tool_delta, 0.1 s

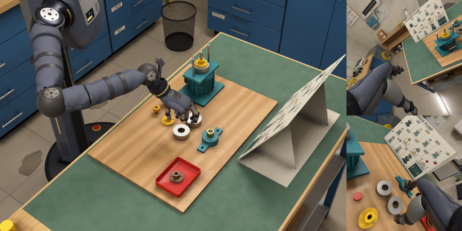R -9 1168 1179, 0 100 0, 98 0 -20, 69, tips 15 5 124, 24 89 126, 6 89 125, -10 40 66, -21 39 59. L 12 929 1802, 0 100 0, -89 0 45, 96, tips 15 12 123, 21 -106 124, 4 -106 125, -13 -107 122, -28 -104 102. Base. Camera 1261, -2 70 71, 100 3 0

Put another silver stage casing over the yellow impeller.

R497500514500500500499t500500500i500499500m500500500r500500500l500500500 L499500500 B500500500
